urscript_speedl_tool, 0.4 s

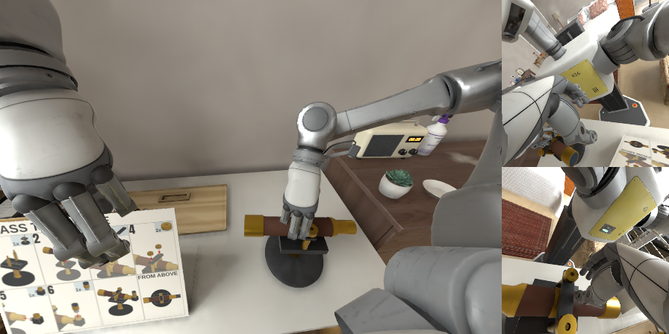R 114 357 224, 0 100 -1, -37 -1 -93, 31, tips 15 27 134, 26 74 135, 7 74 135, -11 44 71. L -179 184 113, 0 100 0, -66 0 75, 59, tips 12 -14 134, 26 -89 135, 7 -89 135, -11 -44 72. Base. Head -21 39. Camera 587, 0 63 78, 100 0 0

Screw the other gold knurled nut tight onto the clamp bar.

speedl(in_tool([0.021, 0.017, 0.001, 0.01, 0.00, -0.78]), a=5) # right
rq_move(178) # right
set_thumb([0.000, 0.000, 0.000]) # right
set_index([0.000, 0.000, 0.000]) # right
set_middle([0.000, 0.004, 0.000]) # right
set_ring([0.000, 0.000, 0.000]) # right
speedl(in_tool([-0.002, -0.001, 0.000, 0.00, 0.00, 0.00]), a=5) # left
rq_move(109) # left
set_thumb([0.000, 0.000, 0.000]) # left
set_index([0.000, 0.000, 0.000]) # left
set_middle([0.000, 0.000, 0.000]) # left
set_ring([0.000, 0.000, 0.000]) # left
set_base([0.000, 0.000, 0.000])
set_head([0.00, 0.00])
